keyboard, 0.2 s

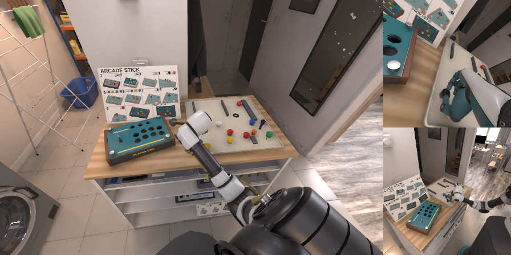R 31 559 517, 0 100 0, 11 0 99, 5, tips 18 32 106, 18 61 108, 6 44 64, -10 42 57, -22 42 52. Base. Head -38 42. Camera 611, 1 69 73, 100 -1 0

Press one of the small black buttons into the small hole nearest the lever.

> a23 r24 w5 q7 x2 thumb 0 -1 1 index -1 1 1 middle 0 0 2 ring 0 -1 1 little 1 -1 2
